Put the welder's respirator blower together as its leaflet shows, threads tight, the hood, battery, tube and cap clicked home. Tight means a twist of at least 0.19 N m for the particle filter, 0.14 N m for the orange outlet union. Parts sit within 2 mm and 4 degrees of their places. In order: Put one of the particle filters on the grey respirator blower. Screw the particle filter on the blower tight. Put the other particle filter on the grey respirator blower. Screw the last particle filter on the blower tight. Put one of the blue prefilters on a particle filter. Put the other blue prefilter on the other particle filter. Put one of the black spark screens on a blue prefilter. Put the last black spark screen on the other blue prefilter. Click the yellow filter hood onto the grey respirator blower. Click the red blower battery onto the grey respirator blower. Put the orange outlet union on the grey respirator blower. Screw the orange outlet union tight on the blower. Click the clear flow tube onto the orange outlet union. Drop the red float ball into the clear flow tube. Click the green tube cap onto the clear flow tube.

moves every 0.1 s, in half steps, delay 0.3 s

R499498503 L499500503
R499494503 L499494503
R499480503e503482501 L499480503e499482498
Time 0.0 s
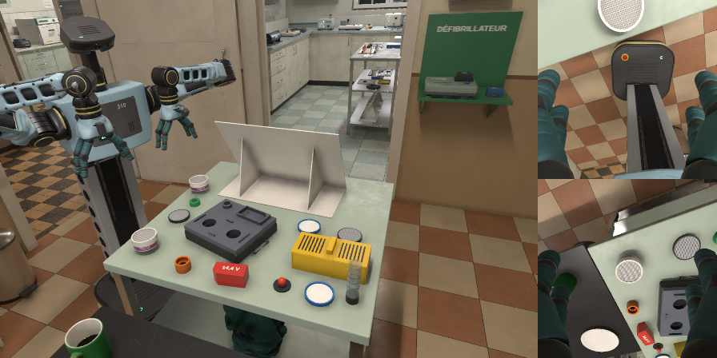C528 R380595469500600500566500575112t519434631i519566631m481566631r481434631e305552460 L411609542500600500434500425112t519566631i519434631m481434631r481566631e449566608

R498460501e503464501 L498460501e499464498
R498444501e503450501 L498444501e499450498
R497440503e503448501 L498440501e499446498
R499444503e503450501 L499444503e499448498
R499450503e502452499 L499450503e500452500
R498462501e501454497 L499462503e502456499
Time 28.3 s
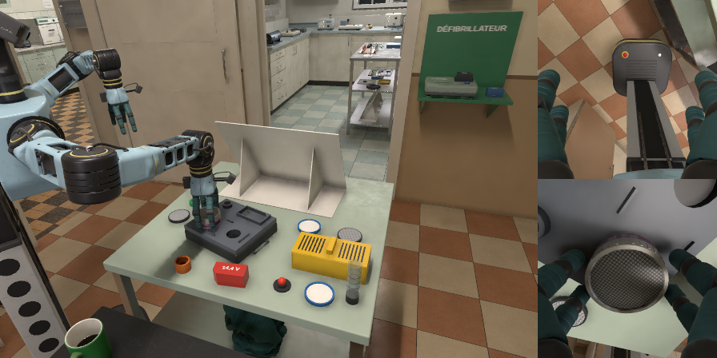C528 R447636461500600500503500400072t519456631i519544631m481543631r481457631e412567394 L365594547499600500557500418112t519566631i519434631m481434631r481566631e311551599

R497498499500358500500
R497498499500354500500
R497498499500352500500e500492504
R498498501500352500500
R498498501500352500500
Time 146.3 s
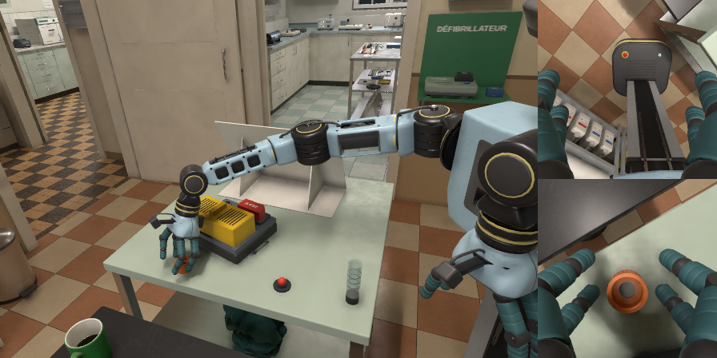C528 R430647425469592476437499578054t519465632i519535631m481535631r481465631e522581453 L560594329501600500461500592112t519566631i519434631m481434631r481566631e602549266

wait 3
R504496498
hold
hold
R504498500t500512500i500488500m500488500r500512500
hold
Rt500508499i500492500m500492500r500508500
R504494500t500510497i500485496m500485496r500515496
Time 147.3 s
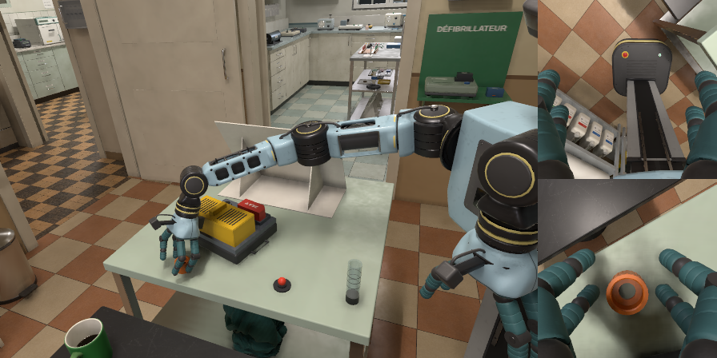C528 R430647425469592476437499578050t519467632i519533631m481533631r481467631e521581452 L560594329501600500461500592112t519566631i519434631m481434631r481566631e602549266

R504476498t500519493i500471488m500470488r500530488
R504448498t500527487i500461477m500457476r500543476
R504408500500498500500t500494502i500509503m500497500r500503500e501456517
R508380508504490500500
R517370523519462503500m500496500r500504500
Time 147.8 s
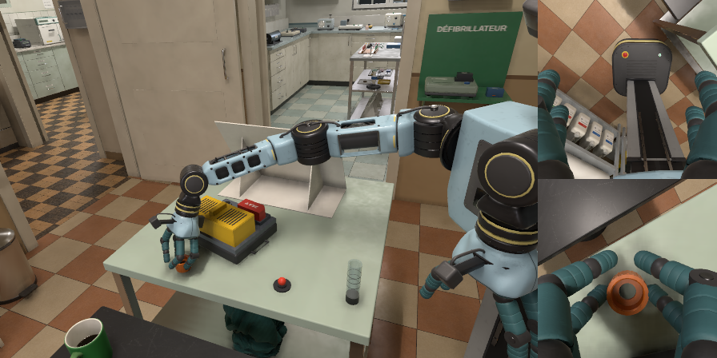C528 R430646425469592476437499578002t519489627i519507625m481525631r481475631e522581453 L559594329501600500461500592112t519566631i519434631m481434631r481566631e602549266

R528378544535430505500r500506500
R535404561545402504500m500493499
R539432570549388503500r500507499
R539458575549380498500m500492499r500508499
R542472576548376494500m500492499e502478504
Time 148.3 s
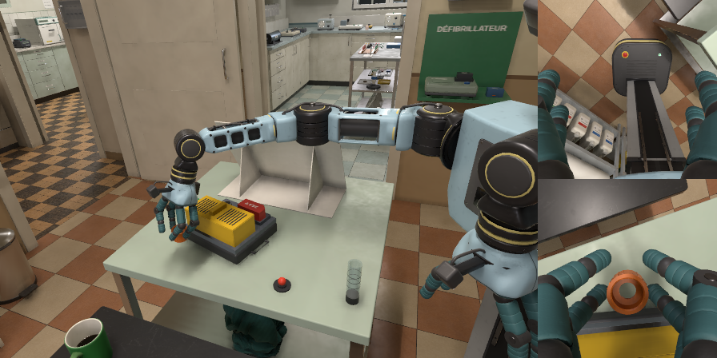C528 R433623430472594480421489560027t519479630i519521631m481526632r481474632e523571458 L560594329501600500461500592112t519566631i519434631m481434631r481566631e602549266

R542478576544374490500m500491498r500509498e500478500
R542480577542374486500m500490498r500510497
R542480576538374481500r500511497
R542482576534374479500m500489498
R542480576530372474500m500488497r500511497
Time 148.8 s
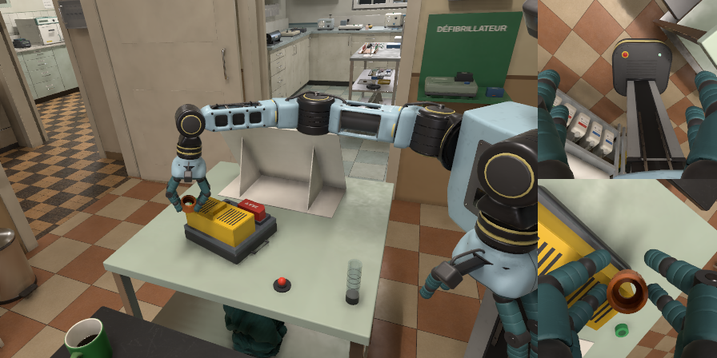C528 R441615447487599496407486465028t519478630i519522631m481525632r481474632e525564462 L559594329501600500461500592112t519566631i519434631m481434631r481566631e602549266

R542480576527372471500r500512497
R542482576522374466500m500487496r500512496
R542482576519374463500r500513496
R542482576517374458500m500486496e498488494
R541486574513374455500m500486496r500514496e498488496
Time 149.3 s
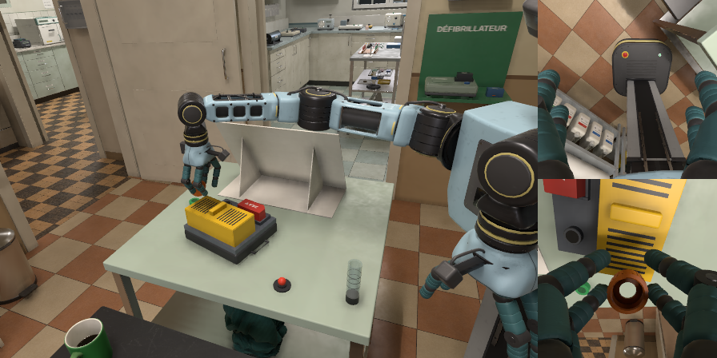C528 R449611461499600510463509408028t519478630i519522631m481525632r481475632e525563464 L559594329501600500461500592112t519566631i519434631m481434631r481566631e602549266

R541496574509376450500m500485496r500515496
R540514572506382449500m500485495r500515495
R537550565503398453500m500484495r500516495
R529582551503420462500
R519590533500450476500m500483495r500517495
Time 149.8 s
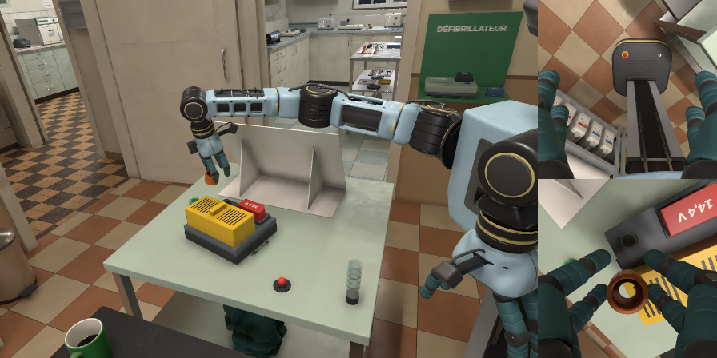C528 R457609477513596525552515416028t519478630i519522631m481525632r481475632e526561465 L560594329500600500461500592112t519566631i519434631m481434631r481566631e602549266

R511576515
R506546504m500482494r500518494
hold
R506504498r500519494
Rm500481494
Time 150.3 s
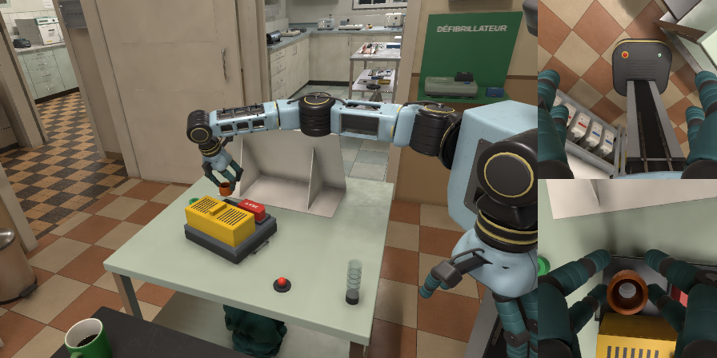C528 R461624486521592533585500447028t519478630i519522631m481525632r481475632e527567467 L559594329501600500461500592112t519566631i519434631m481434631r481566631e602549266

Rr500520494
Rm500480493
R502502499r500521493
R502506499m500479493
R501516497499498498500r500522493
R500522496m500478492
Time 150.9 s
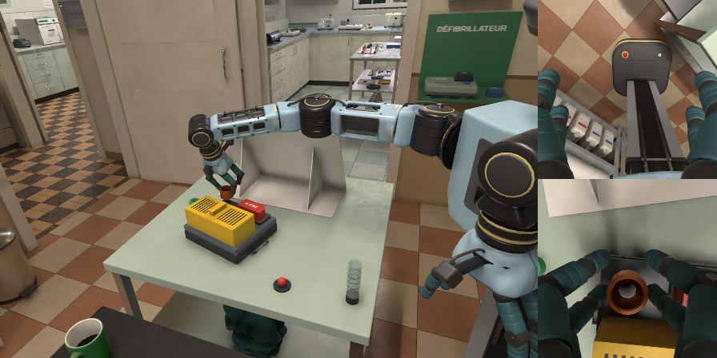C528 R461626486520592533585500447028t519478630i519522631m481525632r481475631e527569467 L560594329501600500461500592112t519566631i519434631m481434631r481566631e602549266

R500526496r500523492
R501524497
R501520497m500477492r500524492
R504516498
R504512498m500476491r500525491
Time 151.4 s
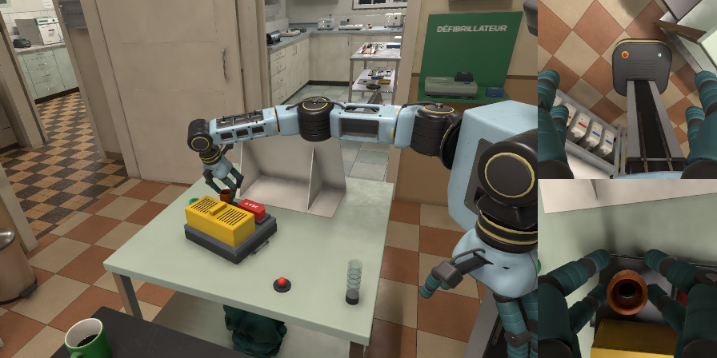C528 R460630486521592533585499448028t519478630i519522631m481525631r481475631e525571464 L559594329501600500461500592112t519566631i519434631m481434631r481566631e602549266

hold
Rr500526491
Rm500475491
Rr500526490
Rm500474490r500527490
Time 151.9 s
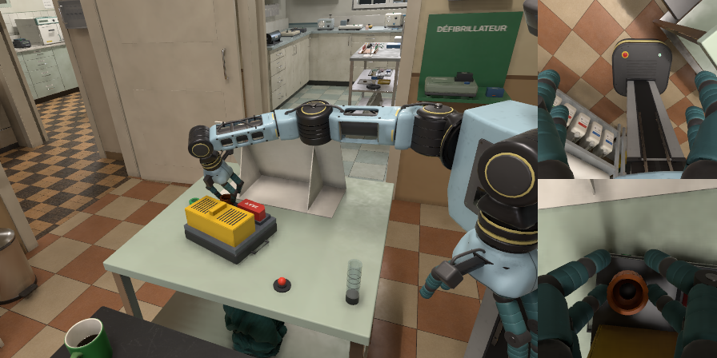C528 R460633486521592533586499448028t519478630i519522631m481525631r481475631e525572464 L560594329500600500461500592112t519566631i519434631m481434631r481566631e602549266

Rt500492500i500507500m500480492r500520492
Rt500489500i500510500m500484493r500516493
Rt500491501m500485494r500515494
Rm500486494r500513494
Rm500487495r500512495
Rm500488496r500510496
Rm500489496r500509497
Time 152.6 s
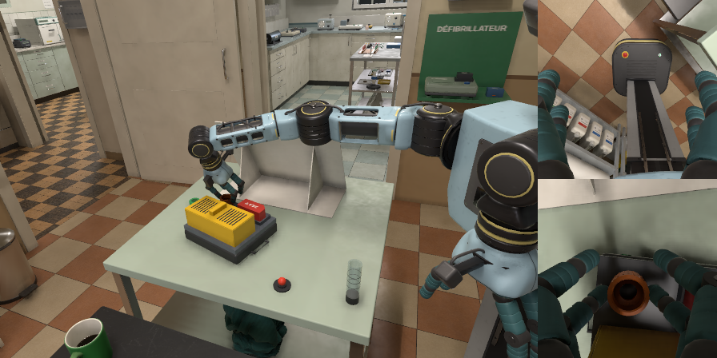C528 R460634486521592533586499448047t519468631i519531631m481526630r481476630e525572464 L559594329501600500461500592112t519566631i519434631m481434631r481566631e602549266

Rm500490497r500508498
Rm500492498r500506499
Rm500493498r500505499
Rm500494499r500504499
Rm500495500r500503500
R504494498m500496499r500501500
R503478497496498502500m500497500r500500501
R502462495487494506500m500498500r500499500
R500458489468486516500m500499500r500499500
R499466487449478524500m500500501r500496500
R498480486447474528500m500505501r500495501
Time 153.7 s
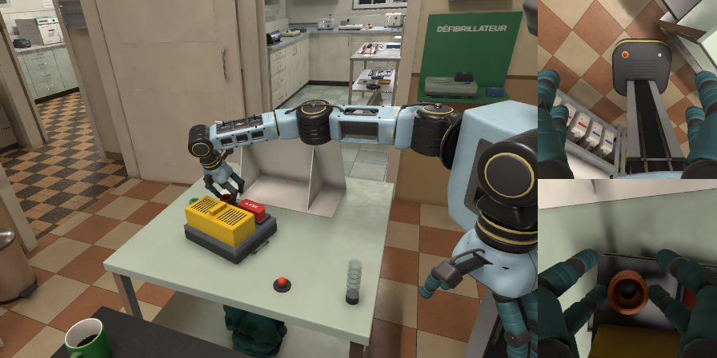C528 R460632486520592532586499449048t519467632i519532631m481527630r481474630e525572464 L559594329501600500461500592112t519566631i519434631m481434631r481566631e602549266

R497492488455478526500m500506501
R498498490470486517500
R499500494r500498500
hold
hold
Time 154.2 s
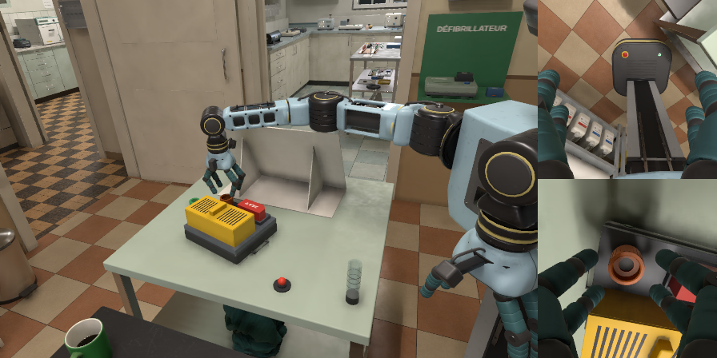C528 R459628483502600505593500462049t519467632i519532631m481530631r481469631e533569477 L560594329500600500461500592112t519566631i519434631m481434631r481566631e602549266

hold
hold
R504504500t500505500i500495500m500495500r500505500
R504512500
R504520500t500505500m500495500r500505500e497500499
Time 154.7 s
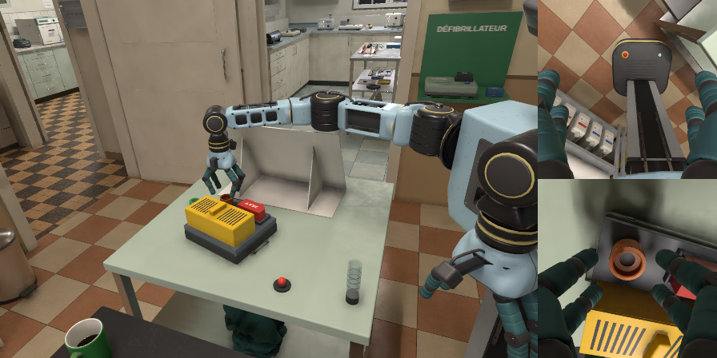C528 R458628482500600501593500464049t519467632i519532631m481532631r481468631e535570479 L560594329501600500461500592112t519566631i519434631m481434631r481566631e602549266

R504526498t500505499i500494499m500493499r500506499
R502526499t500513496i500482495m500481494r500519495
R504520498t499500500i500499500m500500499r500501500
R502512499m500505501
Rm500510502r500491502
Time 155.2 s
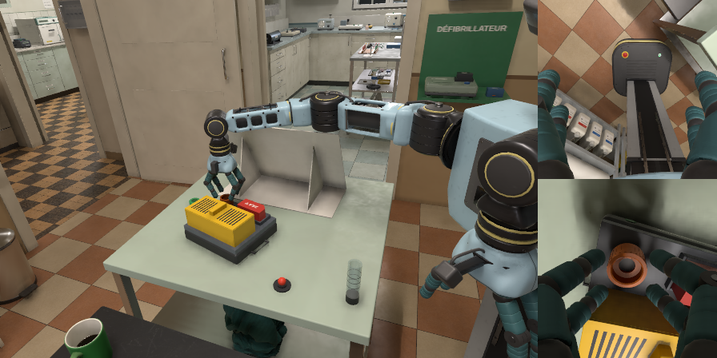C528 R458632482500600501593500464029t519477630i519522630m481521630r481478630e535570478 L560594329501600500461500592112t519566631i519434631m481434631r481566631e602549266

Rt500498500i500504501
Rm500502501r500498501
hold
hold
Rt500505500i500496500m500495500r500506500
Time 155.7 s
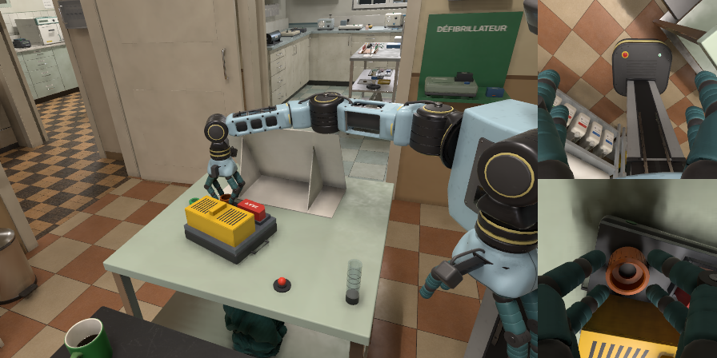C528 R458634482500600501593500464035t518474631i519526631m481526631r481474631e535571478 L560594329501600500461500592112t519566631i519434631m481434631r481566631e602549266

hold
Ri500496500m500495499r500506499
Rt500504501i500496501m500495500r500506500
Rt500504500i500496500m500495500r500506500
Rt500505500i500495500r500501500
Rt500501500i500495500m500501500
Rt500503499i500496499m500495498r500507498
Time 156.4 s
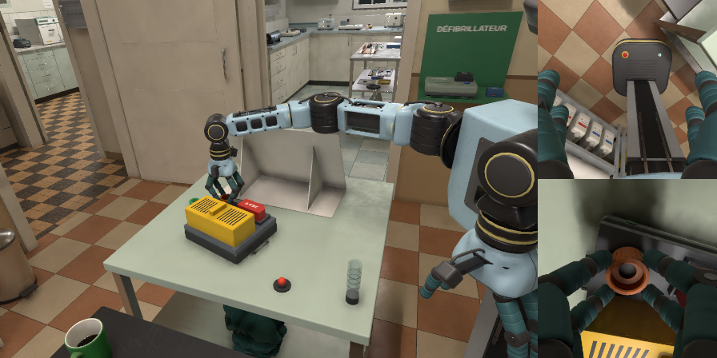C528 R458634482500600501593500464024t518480631i519521631m481521631r481480631e535571478 L560594329501600500461500592112t519566631i519434631m481434631r481566631e602549266

Rt500508497i500489496m500487496r500515495
R504498498t500510496i500487495m500484495r500517494
R504498498500510500500i500487495
R504498500501528502500
R504500498501556502500
R504500498501588502500
R504502498500612500500i500487495m500485495r500516494
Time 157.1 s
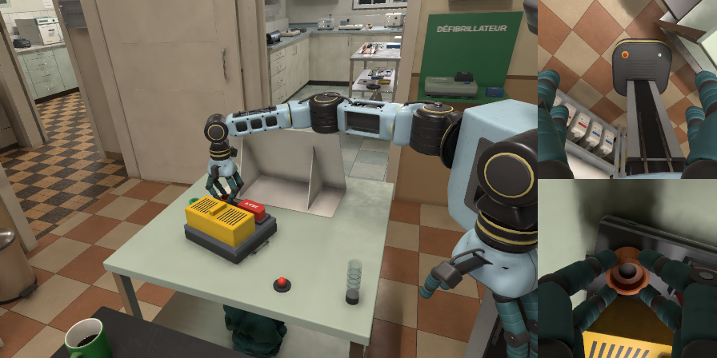C528 R458634482500600500592500461017t519484630i519517631m481518631r481483631e535571478 L559594329501600500461500592112t519566631i519434631m481434631r481566631e602549266

R504500498500628500500t500509497i500485494m500484494r500518493
R504500498500636500500t500510496i500483493m500482493r500520492e497498497
R504500498500640500500t500511496i500482493m500481492r500521491
R504500500501642502500
R503500501501642502500
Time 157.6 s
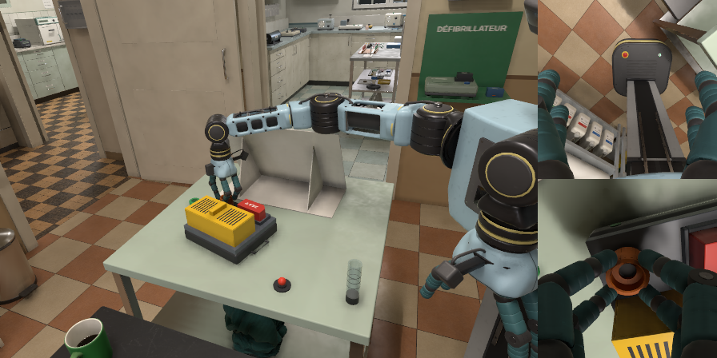C528 R458634482500600501546501411017t519484630i519517631m481518631r481483631e535571478 L560594329500600500461500592112t519566631i519434631m481434631r481566631e602549266

R503500501501642502500
R503500501498640501500e497496497
R503500501498640501500
R503500501498642501500
R503500501500642500500
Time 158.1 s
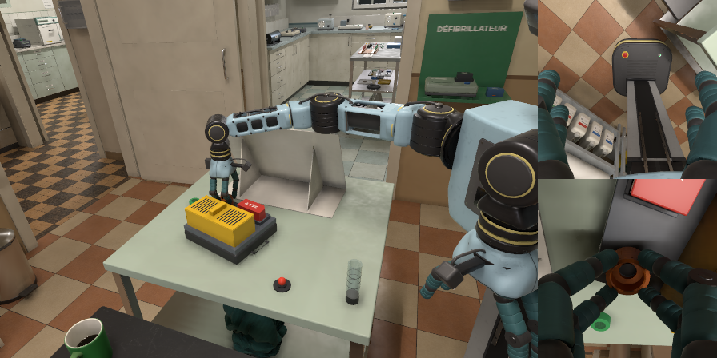C528 R458634482500600501458501409016t519485630i519517631m481518631r481483631e535571479 L560594329501600500461500592112t519566631i519434631m481434631r481566631e602549266

R503500501500642500500
R503500501501642502500
R503500501501642502500e498496501
R503500501501640502500
R503500501500640500500
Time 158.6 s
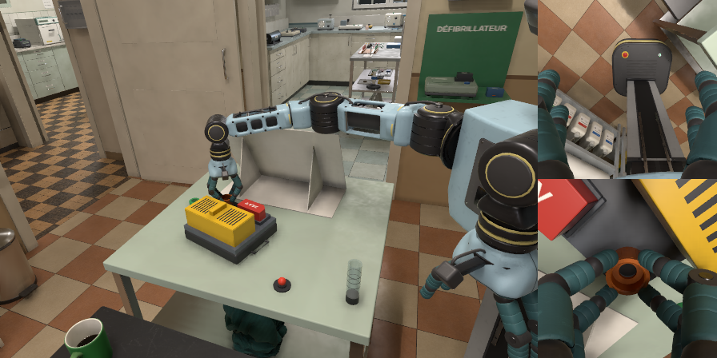C528 R458634482500600500400500498016t519485630i519517631m481518631r481483631e535571478 L560594329501600500461500592112t519566631i519434631m481434631r481566631e602549266

R504500500500640500500
R504500500500642500500
R505500502501642502500e500496500 Le500502500
R505500502501642502500
R505500502501642502500
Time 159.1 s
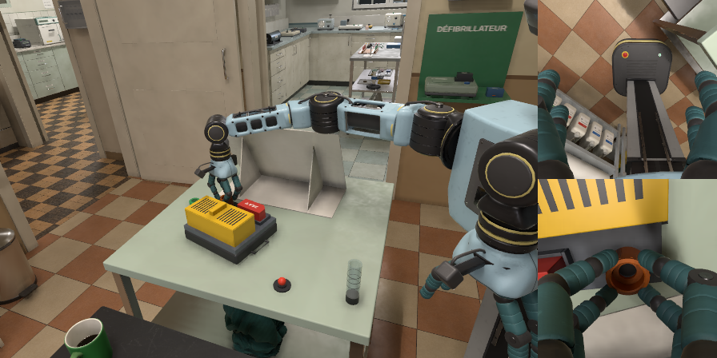C528 R458635482500600500437500578016t519485630i519517631m481518631r481483631e535570478 L560594329501600500461500592112t519566631i519434631m481434631r481566631e602549266

R504500500500642500500
R504500500500638500500
R504500500500632500500
R504500500501616502500t499509496i501482492m501481492r501520491
R504500500501592502500e498496501
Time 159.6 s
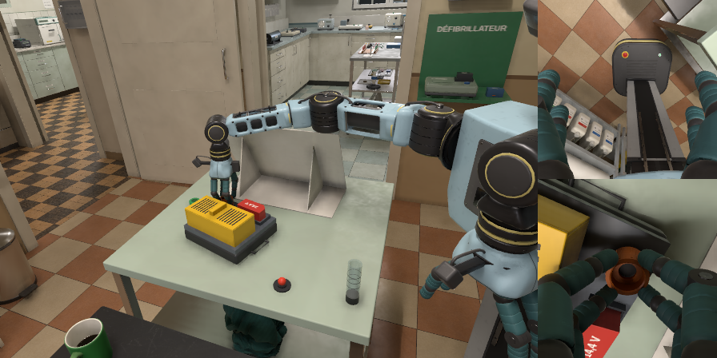C528 R458635482500600500542500591016t519485630i519517631m481518630r481483631e535570478 L559594329501600500461500592112t519566631i519434631m481434631r481566631e602549266

R504500500500562500500
Rt499510497i501483493m501482493r501520492
hold
Ri501483493m501482493r501520492
Ri501483493m501482493r501520492
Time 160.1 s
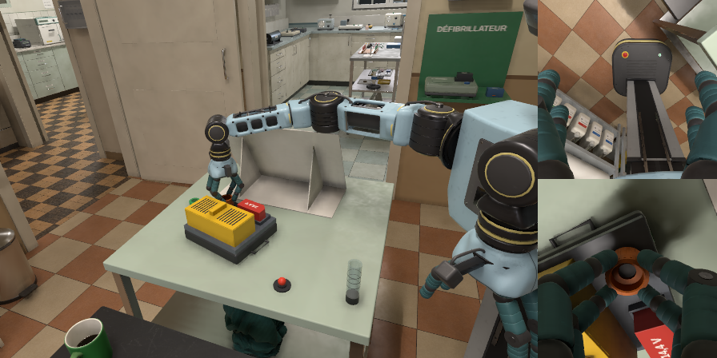C528 R458635482500600500590500545016t519484630i519516630m481517630r481483631e535570478 L560594329500600500461500592112t519566631i519434631m481434631r481566631e602549266

Ri501483493m501482493r501520492
Rt500507498i501487495m501486495r501516494
Rt500503499i500496498m500495498r500505498
Rt500499500i500501500m500501500r500499500
Rt500497500i500503500m500503500r500497500
Rt500495500i500504500m500505500r500496500
hold
Rm500502500r500497500
hold
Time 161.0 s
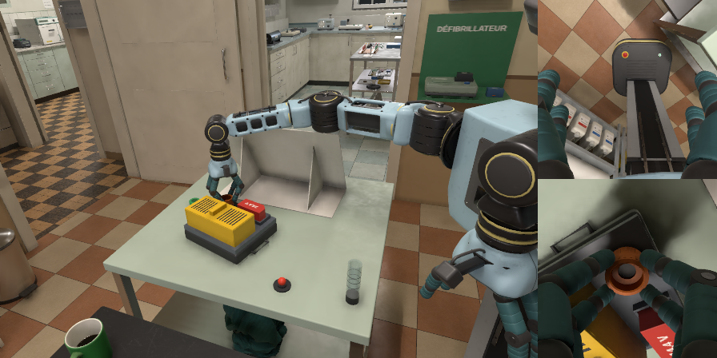C528 R458635483500600500592500539023t519480630i519519630m481521631r481479631e535570478 L560594329501600500461500592112t519566631i519434631m481434631r481566631e602549266

R504496498501498502500i500501500m500499500
R504494498501482502500
R504490498500458500500
R503484497500426500500
R503482497500398500500t500499500i500501500m500501500
R504484498500376500500
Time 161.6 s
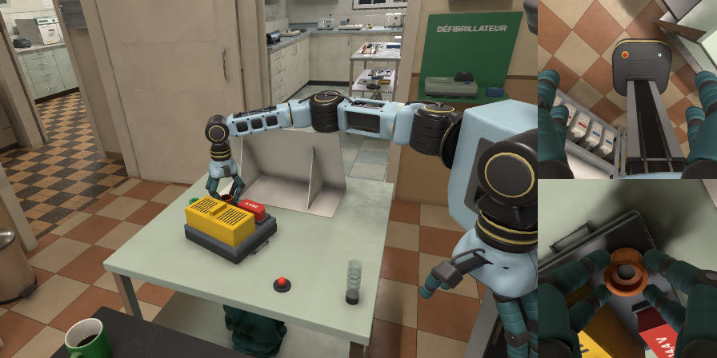C528 R458635483500600500590500544028t519478631i519522630m481522631r481476631e535570479 L560594329501600500461500592112t519566631i519434631m481434631r481566631e602549266

R504490498502366499500t500498501i500502501
R504494498502360499500e496496495 Le499500503
R502498499500358500500m500501500
R502498499500358500500
R503498501500358500500
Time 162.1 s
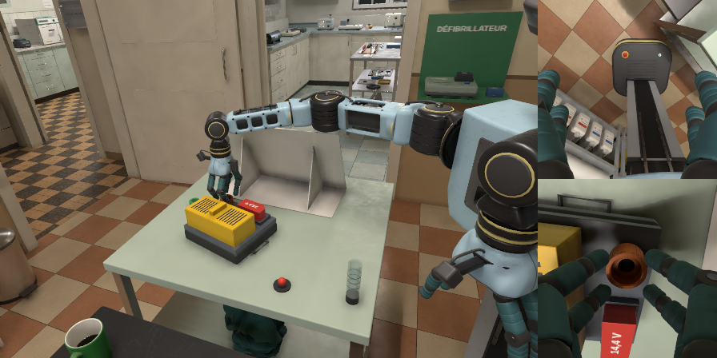C528 R459632482500600500542500591030t519477631i519523631m481523631r481476631e535570479 L560594329501600500461500592112t519566631i519434631m481434631r481566631e602549266

R504498500500358500500
R504498498499358498500
R504496498499358498500e494498496
R504496498500358500500
R504498498500358500500
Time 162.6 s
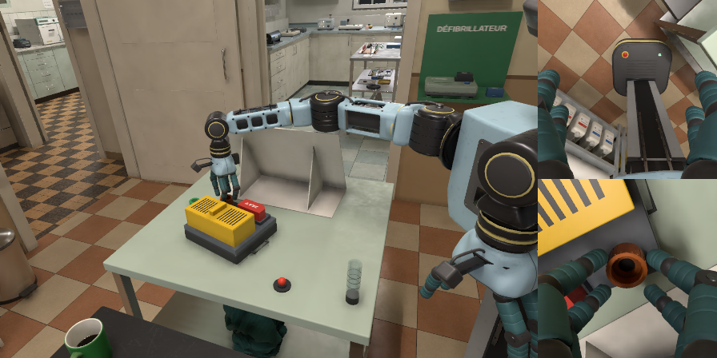C528 R458632483500600500436499577032t519476632i519524631m481524631r481476631e535570479 L560594329501600500461500592112t519566631i519434631m481434631r481566631e602549266

R504498498500358500500
R502498499502358499500
R502498499502358499500
R502498499502358499500e496496495 Le499500503
R504498498500358500500
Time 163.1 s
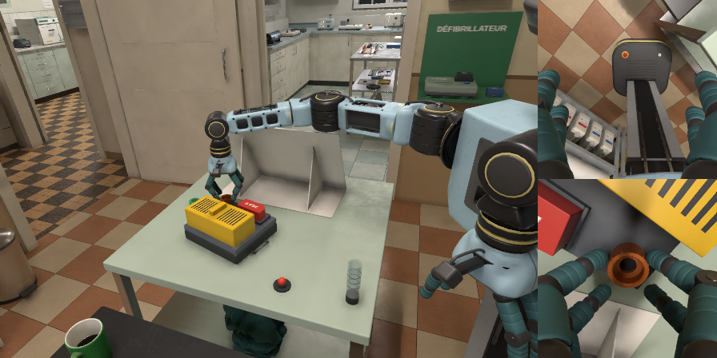C528 R459632482500600500401500486032t519476632i519524631m481524631r481476631e535570479 L560594329501600500461500592112t519566631i519434631m481434631r481566631e602548266

R504496498500358500500
R504498498499358498500
R504498498501358497500
R504498498502358499500
R504498498500358500500
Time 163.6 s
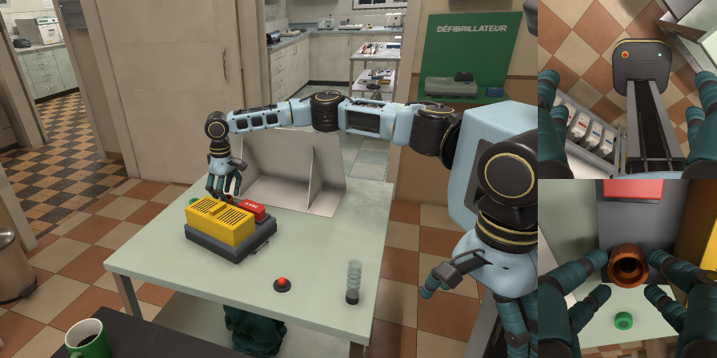C528 R458632482500600500460500408032t519476632i519524631m481524631r481476631e535570479 L560594329501600500461500592112t519566631i519434631m481434631r481566631e603548266

R502500499500360500500e497498499
R502504499500364500500
R502510499500372500500
R504510498500396500500
R504508498500422500500
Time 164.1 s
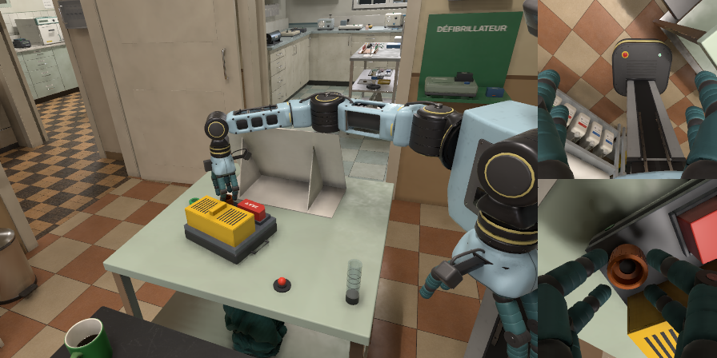C528 R459632482500600500557500418032t519476632i519524631m481524631r481476631e535570479 L560594329501600500461500592112t519566631i519434631m481434631r481566631e603548266

R504504498500454500500
hold
hold
hold
hold
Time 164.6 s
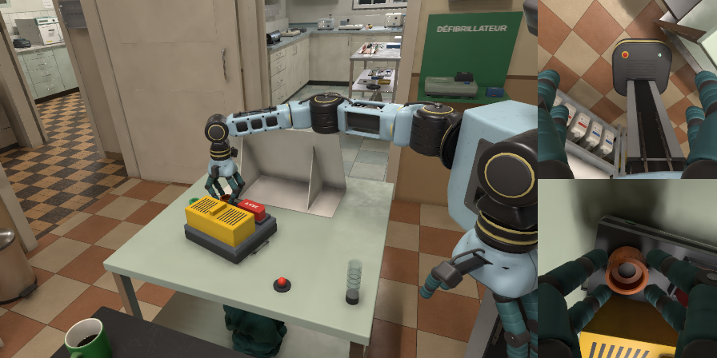C528 R458634482500600500594500465032t519476632i519524631m481524631r481476631e535571478 L559594329501600500461500592112t519566631i519434631m481434631r481566631e603548266

Rt500506500i500494500m500496501r500505500
hold
Rt500506500i500494500m500496500r500505500
Rt500506500i500494500m500494500r500505500
Rt500501500i500499500m500494500r500500499
Rt499504498i500495498m500495498r500505498
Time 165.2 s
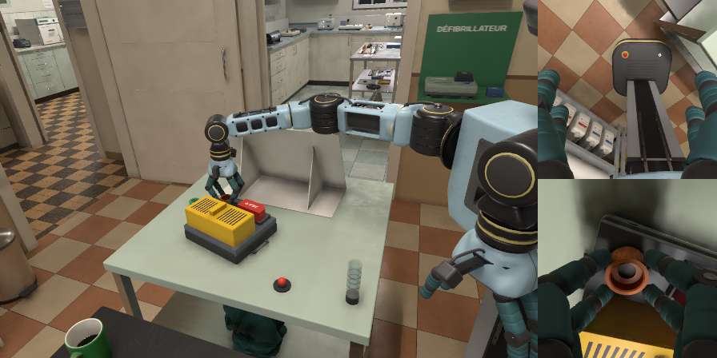C528 R458635482500600500595500468023t519481632i519520631m481521631r481480631e535571478 L560594329501600500461500592112t519566631i519434631m481434631r481566631e603548266

Rt499509496i500487495m500489495r500513495
Rt500514494i500481492m500482492r500520492
R504496498501504502500i500480492m500481492r500521492
R504496498501520502500m500481492
R504496498501540502500
R504496498500574500500t499511496i500482492r500519493
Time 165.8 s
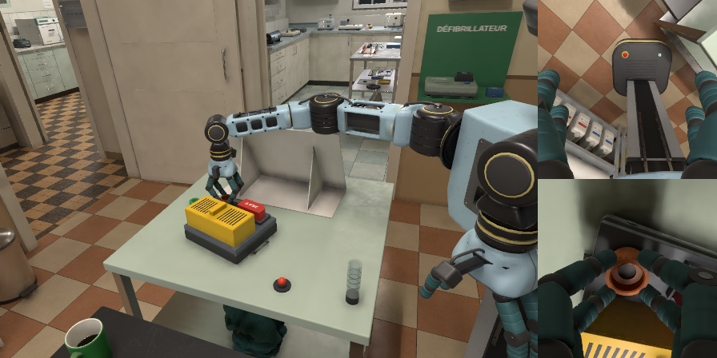C528 R458635482500600500595500468016t519485630i519516631m481518631r481482630e535571478 L559594329501600500461500592112t519566631i519434631m481434631r481566631e603548266

R504496498500602500500e494496496
R504496498500624500500
R504496498501634502500
R502496499501640502500
R502496499500642500500
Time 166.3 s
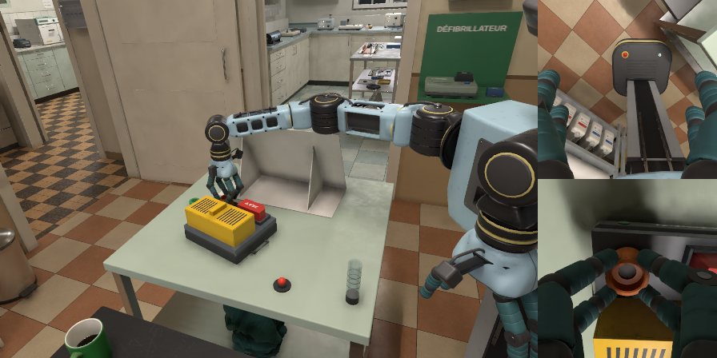C528 R458635482500600500578500437015t519485630i519516631m481518631r481482631e535571479 L560594329501600500461500592112t519566631i519434631m481434631r481566631e603548266

R502496499500642500500e493496494
R502496499500642500500
R503496501501642502500
R503496501501642502500
R503496501501642502500
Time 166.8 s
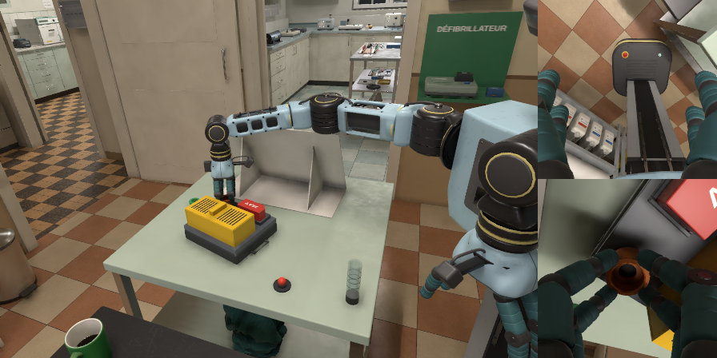C528 R458635482500600501480501402015t519485630i519516631m481518631r481482631e535571478 L560594329501600500461500592112t519566631i519434631m481434631r481566631e603548266

R503496501499644503500
R503496501499644503500e497494497 Le498502501
R503496501499642503500
R503496501500642500500
R504496500500642500500
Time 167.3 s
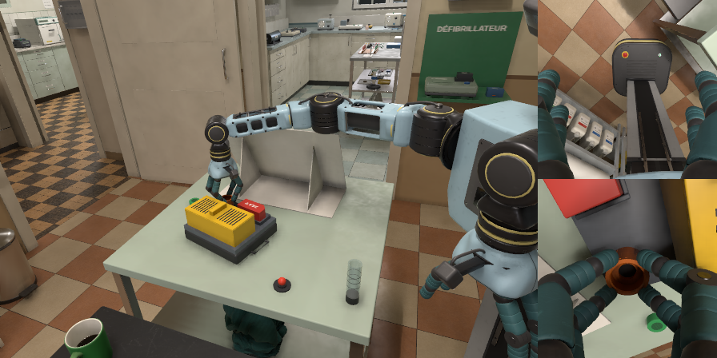C528 R458635482500600501406500466015t519485630i519516631m481518631r481482631e535571479 L559594329501600500461500592112t519566631i519434631m481434631r481566631e603548266

R505496502500642500500
R505496502501642502500
R505496502501644502500
R505496502501644502500e497496499
R504496500501642502500 Le496506500
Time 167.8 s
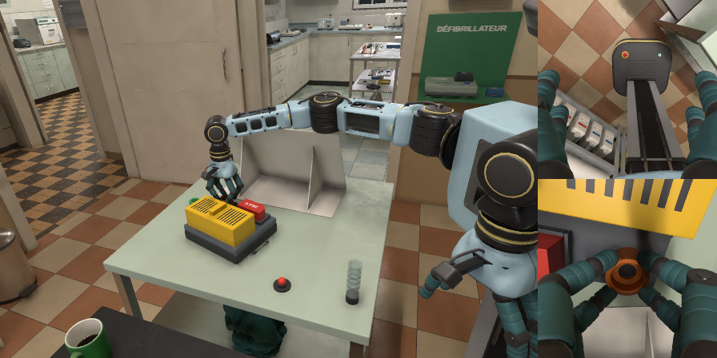C528 R458635482500600500422500562015t519485630i519516631m481518631r481482631e535570478 L559594329501600500461500592112t519566631i519434631m481434631r481566631e603548266

R504496500501642502500
R506496499501642502500
R506496499500642500500e497496497
R506496499500638500500
R506496499500628500500
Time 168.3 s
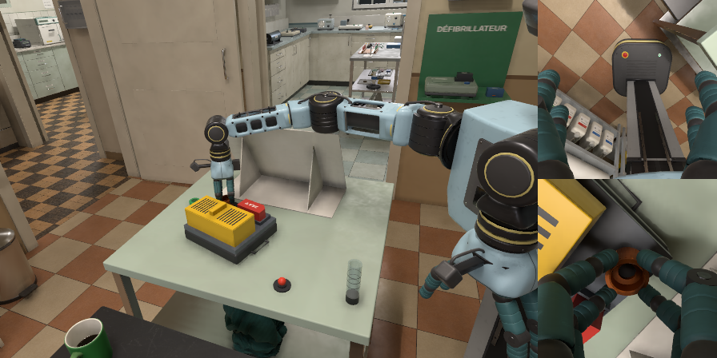C528 R458635482500600500512500599015t519485630i519516631m481518631r481482631e535570478 L559594329500600500461500592112t519566631i519434631m481434631r481566631e602549266

R506496499501604502500
R504496500501578502500
R504496498500546500500
hold
Rt499508497i500485494m500484494r500517493
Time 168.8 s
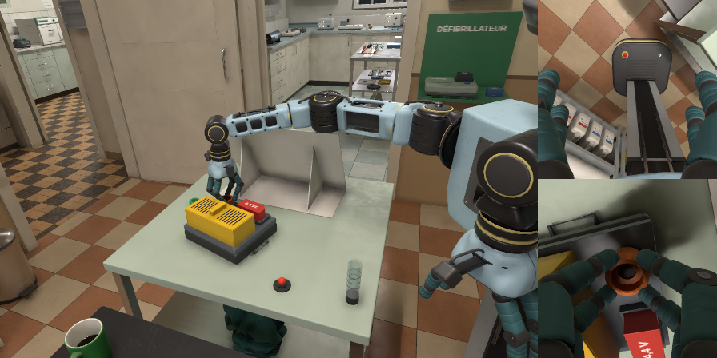C528 R458635483500600500585500552015t519485630i519516631m481518630r481482631e535570479 L559594329501600500461500592112t519566631i519434631m481434631r481566631e602549266

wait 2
Rt500504499i500492497m500492497r500509497
Rt500501500i500499500m500499500r500501500
Rt500498500i500502500m500502500r500498500
Rt500496500i500504500m500504500r500496500
Rt500494500i500506500m500505500r500495500
Rt499493500i500507500m500505500r500495500
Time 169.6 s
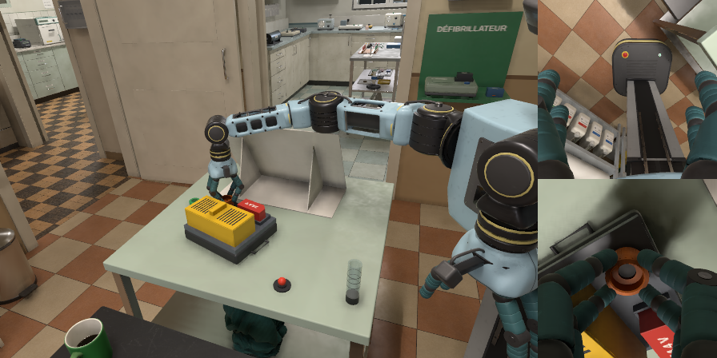C528 R458635483500600500592500539018t519484631i519517631m481519631r481481631e535570478 L560594329501600500461500592112t519566631i519434631m481434631r481566631e602549266

Ri500504500m500502500
R504498498t500498500r500496500
R504496498500490500500r500496500
R504494498500472500500r500496500
R503490497502444499500
